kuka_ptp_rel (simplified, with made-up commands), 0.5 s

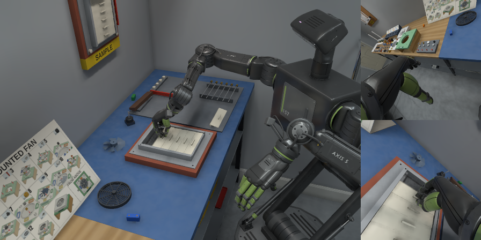R joints 94 60 -104 108 56 -84 98, 499 -339 869, -5 5 -100, 70 -71 -7, 0, tips 15 39 123, 23 53 125, 6 54 125, -10 42 56, -22 42 51. L joints 96 66 -73 125 74 -88 57, 441 251 1033, 0 0 -100, -100 0 0, 96, tips 15 12 123, 21 -106 124, 4 -106 125, -13 -107 122, -28 -104 102. Torso joints 356. Base. Camera 885 782 1744, -32 -76 -56, -91 41 -3

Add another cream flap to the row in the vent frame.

R: PTP_REL {A1 0.56, A2 -0.04, A3 0.44, A4 0.11, A5 0.59, A6 -0.71, A7 -0.38}
R: GRIP(8.7)
R: SET_thumb({thumb_x -1.5, thumb_y -16.2, thumb_z 4.2})
R: SET_index({index_x 1.7, index_y 11.1, index_z 2.5})
R: SET_middle({middle_x 0.2, middle_y 8.9, middle_z 2.6})
